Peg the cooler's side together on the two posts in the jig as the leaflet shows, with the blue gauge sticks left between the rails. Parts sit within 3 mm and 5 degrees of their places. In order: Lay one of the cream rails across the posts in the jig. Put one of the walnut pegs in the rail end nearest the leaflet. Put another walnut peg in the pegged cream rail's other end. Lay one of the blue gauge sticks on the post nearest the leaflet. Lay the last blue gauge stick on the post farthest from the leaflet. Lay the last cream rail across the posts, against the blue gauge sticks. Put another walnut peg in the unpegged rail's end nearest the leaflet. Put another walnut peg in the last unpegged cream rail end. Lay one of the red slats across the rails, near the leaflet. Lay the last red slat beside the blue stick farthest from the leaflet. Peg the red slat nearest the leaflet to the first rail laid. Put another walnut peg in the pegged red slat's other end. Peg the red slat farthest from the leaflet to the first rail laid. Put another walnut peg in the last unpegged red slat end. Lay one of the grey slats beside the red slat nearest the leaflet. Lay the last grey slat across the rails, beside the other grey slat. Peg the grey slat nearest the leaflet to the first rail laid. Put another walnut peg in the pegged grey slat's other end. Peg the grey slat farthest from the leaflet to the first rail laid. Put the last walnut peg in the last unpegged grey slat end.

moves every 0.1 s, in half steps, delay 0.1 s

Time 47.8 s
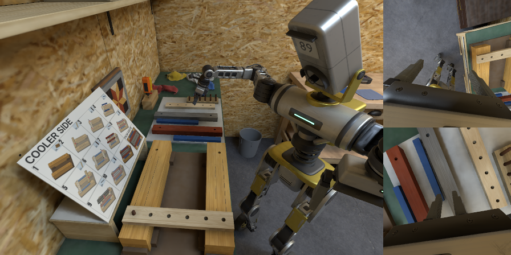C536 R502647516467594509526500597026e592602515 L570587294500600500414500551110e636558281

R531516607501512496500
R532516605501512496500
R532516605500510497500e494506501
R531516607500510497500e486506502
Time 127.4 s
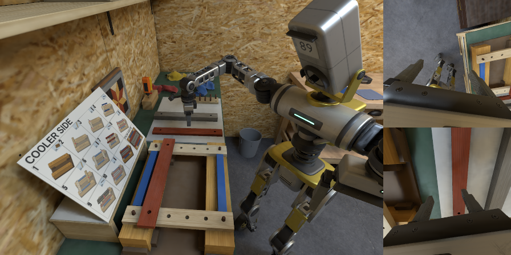C536 R491651467500600500490500599067e548586510 L570587294500600500414500551110e636558281

R489568556500524500500
R489578549500520500500
R492582534502514501500
R497568518
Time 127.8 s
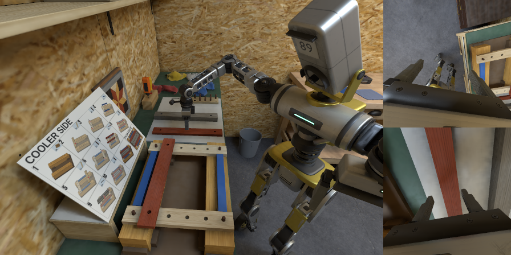C536 R489663476500600500503500600067e548585510 L570587294500600500414500551110e636558281

R499550504500502500500
R500536500
R500530500
R500518500
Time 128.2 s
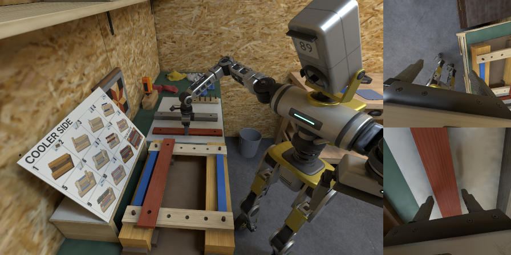C536 R489675478500600500506500600067e545587508 L570587294500600500414500551110e636558281

hold
hold
R501500498500500500473
hold
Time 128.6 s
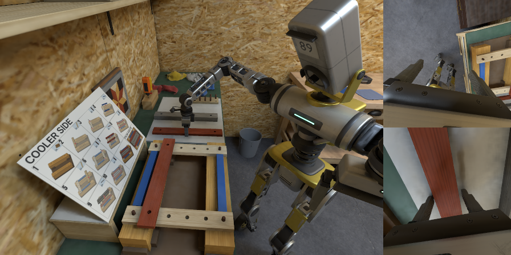C536 R489678478500600500506500600065e544588508 L570587294500600500414500551110e636558281

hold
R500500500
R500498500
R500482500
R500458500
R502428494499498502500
